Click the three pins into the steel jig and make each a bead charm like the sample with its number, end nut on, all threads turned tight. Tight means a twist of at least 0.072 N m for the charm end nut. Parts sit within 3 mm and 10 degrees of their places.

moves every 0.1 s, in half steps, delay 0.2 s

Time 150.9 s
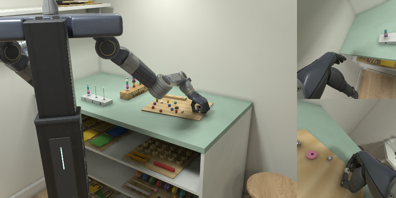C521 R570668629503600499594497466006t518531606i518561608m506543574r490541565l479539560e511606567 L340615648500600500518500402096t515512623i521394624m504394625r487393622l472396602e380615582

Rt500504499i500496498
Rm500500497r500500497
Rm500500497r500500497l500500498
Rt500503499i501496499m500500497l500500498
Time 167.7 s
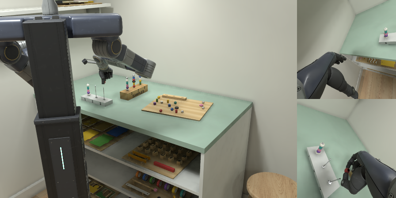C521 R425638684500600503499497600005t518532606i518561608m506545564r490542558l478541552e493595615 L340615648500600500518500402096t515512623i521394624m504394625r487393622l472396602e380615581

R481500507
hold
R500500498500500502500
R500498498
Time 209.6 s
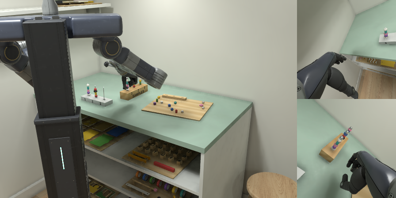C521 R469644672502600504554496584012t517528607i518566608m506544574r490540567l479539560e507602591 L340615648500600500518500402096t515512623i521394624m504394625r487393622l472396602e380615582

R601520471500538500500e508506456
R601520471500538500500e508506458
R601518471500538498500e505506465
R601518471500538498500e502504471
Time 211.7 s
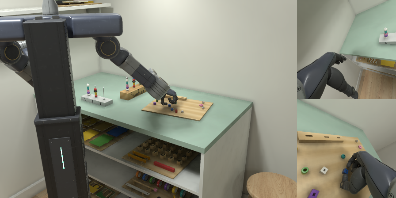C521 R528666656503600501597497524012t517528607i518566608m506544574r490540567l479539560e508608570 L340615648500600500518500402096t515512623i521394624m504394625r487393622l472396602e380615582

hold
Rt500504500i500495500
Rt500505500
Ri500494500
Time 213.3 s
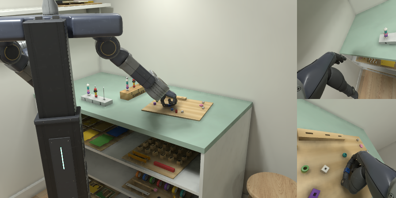C521 R528668656503600501597497524003t518533606i518558608m507544569r490540561l479539555e508609570 L340615648500600500518500402096t515512623i521394624m504394625r487393622l472396602e380615582

R494458501500498500500m500501497r499501498l500501498
R482450503500492500500
R467452507500484500500e512486502
R443462512500476500500r500502499l500501499e511488506
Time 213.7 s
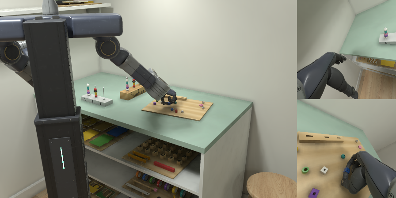C521 R528664657503600501597497525003t518533606i518558608m507544566r490540559l479540553e509608570 L340615648500600500518500402096t515512623i521394624m504394625r487393622l472396602e380615582

R426470517500472500500
R412476523500468500500
R405476524500464500500e500496524
R403476525500464500500e500492530
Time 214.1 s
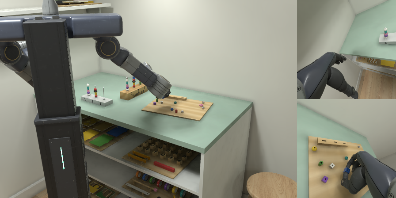C521 R516655660503600502591496540004t518533606i518558608m507545564r490542557l478541552e510606571 L340615648500600500518500402096t515512623i521394624m504394625r487393622l472396602e380615582

R405476524500464500500e499492535
R405476524500464500500e498494539
R402476523500464500500e494494541
R403476525500464500500e493490546
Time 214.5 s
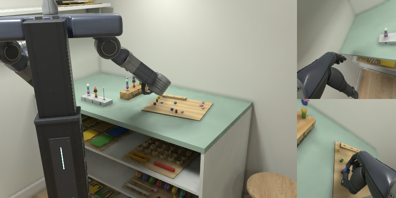C521 R495650665503600502577496564004t518533606i518558608m507545564r490543557l478541552e510605577 L340615648500600500518500402096t515512623i521394624m504394625r487393622l472396602e380615582

R405476524500464502500e491488550
R405476524500464502500e488488552
R405476524502464500500e484486555
R403476525502464500500e480484556
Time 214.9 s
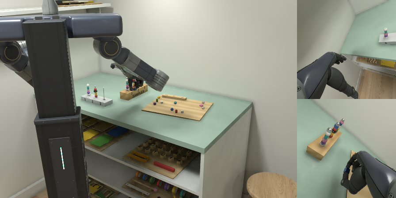C521 R474646671502600503556497583004t518533606i518558608m507545564r490543557l478541552e508603587 L340615648500600500518500402096t515512623i521394624m504394625r487393622l472396602e380615582

R403476525500464502500e476484558
R405478524500464500500e472482559
R405478524500464500500e468480557
R403482525500464502500e464480556
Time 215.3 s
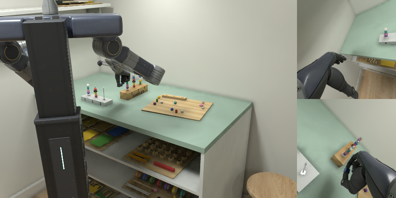C521 R452641677501600503531497595004t518533606i518558608m507545564r490543557l478541552e504600600 L340615648500600500518500402096t515512623i521394624m504394625r487393622l472396602e380615582

R403490525502464502500e461482552
R408498522502466500500e458486547
R416502521500470500500e458488541
R434504516500476502500e466492529
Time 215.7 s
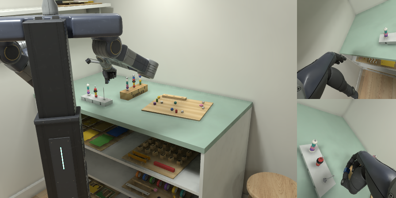C521 R431637683500600503504497600004t518533606i518558608m507545564r490543557l478541552e496595612 L340615648500600500518500402096t515512623i521394624m504394625r487393622l472396602e380615581

R455502511502484502500e479494519
R480500503502492502500
R496500499
hold
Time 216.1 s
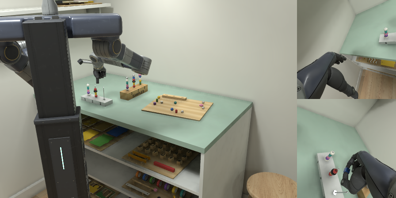C521 R416638687500600504485496599004t518533606i518558608m507545564r490543557l478541552e489593620 L340615648500600500518500402096t515512623i521394624m504394625r487393622l472396602e380616582

hold
R500498498
hold
R495500497
R487502496
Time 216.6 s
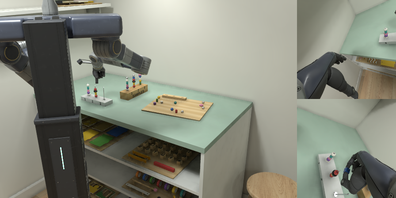C521 R415638688499600504484496599004t518533606i518558608m507545564r490543557l478541552e489593620 L340615648500600500518500402096t515512623i521394624m504394625r487393622l472396602e380616582

R483504494
R483508494
R489512496
R495512497
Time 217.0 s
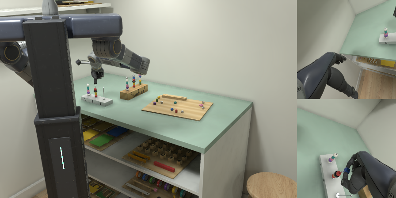C521 R412639687499600504484496599004t518533606i518558608m507545564r490543557l478541552e487593620 L340615648500600500518500402096t515512623i521394624m504394625r487393622l472396602e380616582

R500510498
R500508498
R500506498
hold
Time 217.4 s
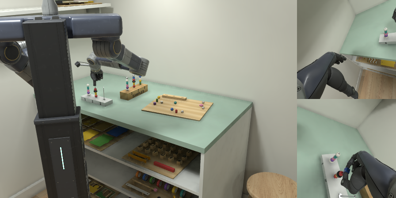C521 R412642687499600504484496599004t518533606i518558608m507545564r490543557l478541552e486595620 L340615648500600500518500402096t515512623i521394624m504394625r487393622l472396602e380616582

hold
hold
R500504498
R502512498
R502516498
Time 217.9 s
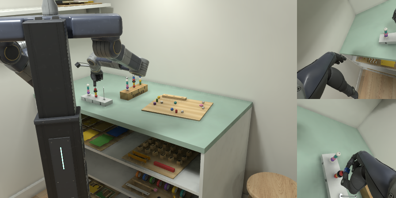C521 R412643687499600504484496599004t518533606i518558608m507545564r490543557l478541552e486595620 L340615648500600500518500402096t515512623i521394624m504394625r487393622l472396602e380616582

R500514498t499501499i500496498
Rt500501500i500499500
R500500498t500499500i500501500
Rt500497501i500502500
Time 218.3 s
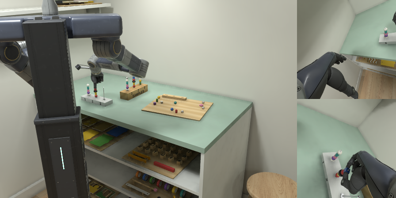C521 R412646687499600504484496599004t518533606i518559608m507545564r490543557l478541552e485597619 L340615648500600500518500402096t515512623i521394624m504394625r487393622l472396602e380616582

Rt500496500i500503500
Rt500495501i500504499
Rt500497499i500506499m500499504r500500503l500500502
Ri499504500m500499507r500500504l500499503
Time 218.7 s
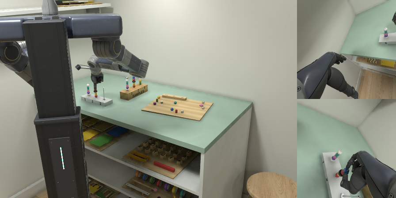C521 R412646687499600504484496599009t518530607i518561608m507545564r490543557l478541552e485597619 L340615648500600500518500402096t515512623i521394624m504394625r487393622l472396602e380616582

Rm500499507r500500504
Rt499500500m500500505r500498505l501497504
Rm500500503l501498503
Rm500500502r500498503l501499503
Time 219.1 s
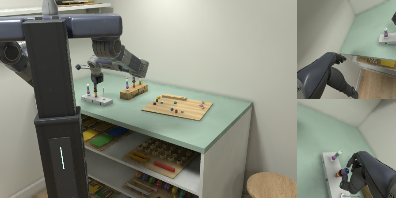C521 R412646687499600504484496599012t518527606i517566608m507544571r490542561l478540555e485597619 L340615648500600500518500402096t515512623i521394624m504394625r487393622l472396602e380616582

Rr500500502
Rr500500502l500500502
Rr500500501
R500496498
R502480498
R506462497i500499499l500501500e507478509
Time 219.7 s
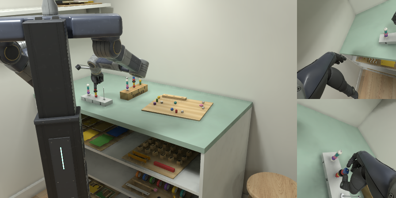C521 R412646687499600504484496599012t517527606i517566608m507543574r490540566l479538559e485597619 L340615648500600500518500402096t515512623i521394624m504394625r487393622l472396602e380616582

R518454495t501503499i501496498m500500499r500500499l500501499
R534454495t500501500i500499499m500500501r499500500l500501500
R555462492t500502500i500498500m499500500r500500499
R573472491t500500501i500501501m500500501r500500501
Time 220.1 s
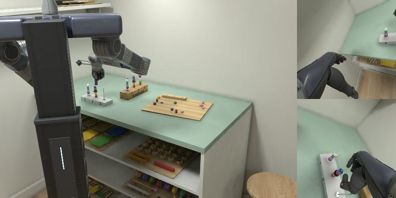C521 R415638687499600504484496599010t517529606i518564607m507543573r490540566l478539559e488594619 L340615648500600500518500402096t515512623i521394624m504394625r487393622l472396602e380615581

R587478489e559488461
R593478488
R597478488500498498500
R597482488
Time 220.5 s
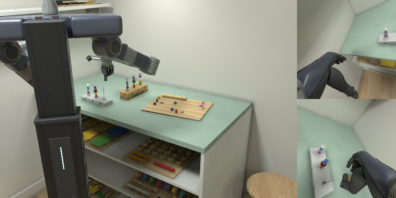C521 R429633685499600504484496599010t517529606i518564608m506543574r490540566l478540559e499592612 L340615648500600500518500402096t515512623i521394624m504394625r487393622l472396602e380615581

R596490490e546490445
R594498490e540490445
R593512488e532498443
R591528488e526504442
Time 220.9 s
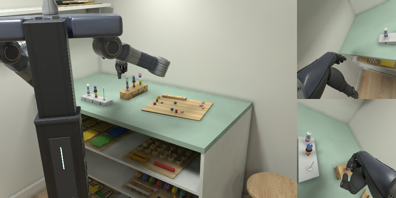C521 R454629683500600504483496598010t517529607i518565608m507543574r490540566l478540559e511590599 L340615648500600500518500402096t515512623i521394624m504394625r487393622l472396602e380615582

R589538489
R589542489
R587544489
R587544489
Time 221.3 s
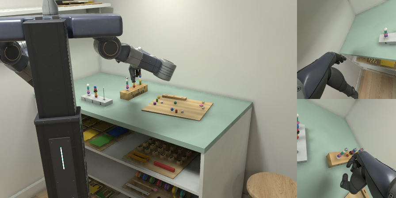C521 R475636681500600504483496599010t517529607i518565608m507543574r490540566l478540559e518591586 L340615648500600500518500402096t515512623i521394624m504394625r487393622l472396602e380615582

R587544489e505502469
R587544489
R583542490500498500500l501499500
R573538489
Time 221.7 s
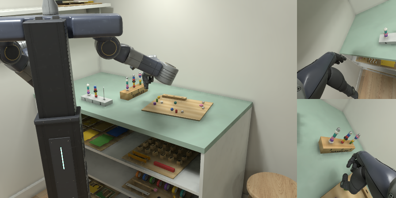C521 R495647679500600504483496599010t518529607i518565608m507543574r490540566l478540559e519593577 L340615648500600500518500402096t515512623i521394624m504394625r487393622l472396602e380615582

R557528491
R538518494
R518506497
R504500497
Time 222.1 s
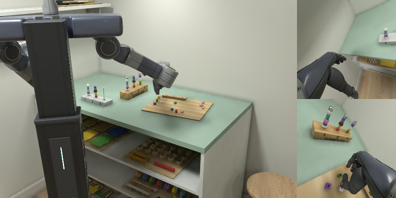C521 R510655677499600504482496598010t517529607i518565608m507543574r490540566l479539559e518595573 L340615648500600500518500402096t515512623i521394624m504394625r487393622l472396602e380615582

hold
hold
R495512497
R491528497e495508505
R491542497
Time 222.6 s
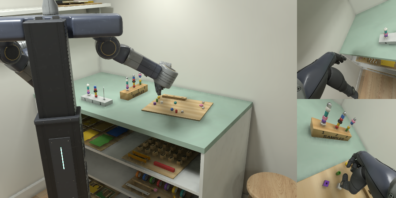C521 R511655677499600504482496598010t517529607i518565608m507543574r490540566l479539559e518595573 L340615648500600500518500402096t515512623i521394624m504394625r487393622l472396602e380615582

R493546497
R495538497
R498526498500502498500
R500512498
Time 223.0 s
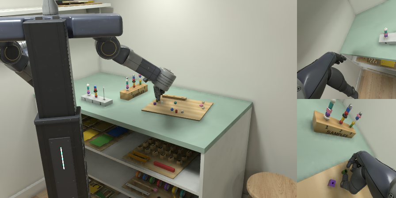C521 R510665677499600503482497598010t517529607i518565608m507543574r490540566l479539559e516599574 L340615648500600500518500402096t515512623i521394624m504394625r487393622l472396602e380615582

R499502496500500500500
hold
R498498498t500504500i500496500
Rt500505500i500495500
